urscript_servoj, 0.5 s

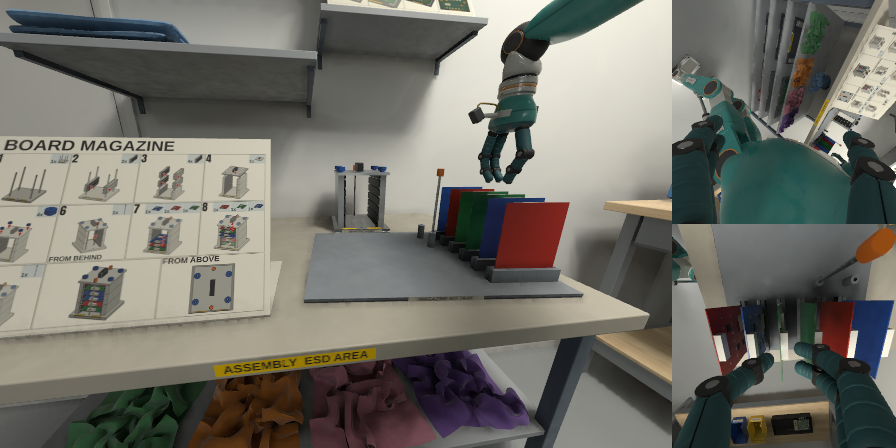R joints 42 126 -58 86 126 -77 19, 259 -658 198, -2 2 -100, 73 -69 -3, 22, tips 0 -20 146, 12 19 147, -12 19 146. L joints -53 30 52 131 -61 87 -59, 94 362 85, 40 -71 -58, 61 -27 75, 126, tips 0 75 145, 12 -74 147, -12 -74 147. Torso joints 479. Base. Head -46 16. Camera 173 -67 230, 67 -69 -28, -72 -70 0
servoj([0.7293, 2.2032, -1.0137, 1.4939, 2.2005, -1.3355, 0.3291]) # right
rq_move(211) # right
set_thumb([0.000, -0.020, 0.146]) # right
set_index([0.012, 0.019, 0.147]) # right
set_middle([-0.012, 0.019, 0.146]) # right
servoj([-0.9246, 0.5286, 0.9090, 2.2939, -1.0591, 1.5153, -1.0300]) # left
rq_move(0) # left
set_thumb([0.000, 0.075, 0.145]) # left
set_index([0.012, -0.074, 0.147]) # left
set_middle([-0.012, -0.074, 0.147]) # left
set_torso([0.479])
set_base([0.000, 0.000, 0.0000])
set_head([-0.8011, 0.2804])

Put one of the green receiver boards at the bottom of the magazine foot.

servoj([0.7139, 2.1779, -1.0769, 1.5282, 2.2046, -1.2345, 0.3282]) # right
set_middle([-0.012, 0.019, 0.147]) # right
set_base([0.000, 0.000, 0.0001])
